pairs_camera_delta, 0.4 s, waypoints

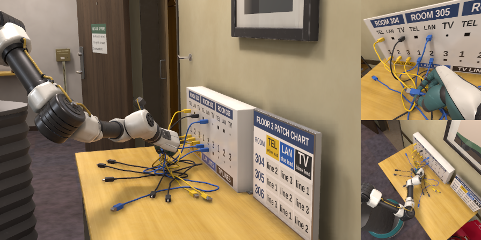R -57 103 1677, -18 57 80, 96 -6 26, 3, tips 15 34 124, 16 58 125, 7 45 62, -10 43 56, -22 41 51. Base. Camera 496, -2 -98 -19

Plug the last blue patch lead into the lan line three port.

position x=+19 y=-4 z=+4 rotation rx=+1.4 ry=+17.3 rz=+3.4 grip=-3 thumb thumb_x=+1 thumb_y=+13 thumb_z=-4 index index_x=+2 index_y=-12 index_z=-4 middle middle_x=+0 middle_y=+0 middle_z=+0 ring ring_x=+0 ring_y=-1 ring_z=+0 little little_x=+0 little_y=+0 little_z=+0 | base forward=+0 left=+0 turn_left=+0.0
